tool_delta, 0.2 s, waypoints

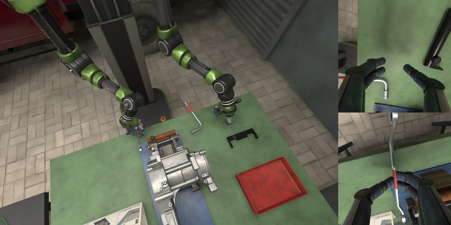R -213 852 288, 21 94 -28, 96 -14 24, 0, tips 0 -7 142, 12 9 145, -12 9 144. L 245 827 366, 0 100 0, 46 0 -89, 38, tips 0 28 146, 12 -27 147, -12 -27 147. Base. Camera 1682, -4 90 44, 100 5 0

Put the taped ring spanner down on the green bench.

R495488459504515486500t500518490i500482491m500482491 L500500500500500500501t500500500i500499500m500500500 B500500500
